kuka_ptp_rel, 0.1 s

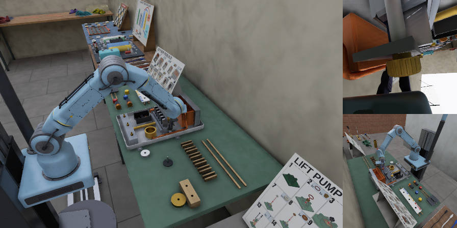R joints 12 45 9 96 47 61 -145, 643 85 104, 20 75 -62, -97 25 0, 13. Torso joints 456. Base. Camera 284 -844 772, 30 77 -57, 92 -38 -3

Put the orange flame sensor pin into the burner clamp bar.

PTP_REL {A1 0.04, A2 -0.26, A3 0.04, A4 0.36, A5 0.11, A6 -0.08, A7 -0.08}
GRIP(28.6)
